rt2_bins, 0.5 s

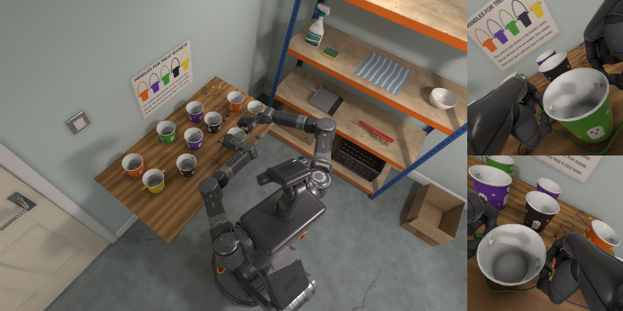R 567 -301 875, -3 24 -97, 98 20 2, 0, tips 18 36 106, 19 54 109, 7 45 62, -10 43 56, -22 42 50. L 545 -180 874, 39 -4 -92, -90 -22 -38, 0, tips 16 -37 106, 19 -55 108, 6 -45 63, -11 -43 56, -22 -42 50. Base. Camera -107 375 2143, 38 -36 -85, -60 -80 7

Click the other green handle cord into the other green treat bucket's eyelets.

0 128 128 128 128 128 128 255 128 128 128 128 128 128 128 128 128 128 128 128 128 128 128 128 128 128 128 128 128 255 128 128 128 128 128 128 128 128 128 128 128 128 128 128 128 128 128 128
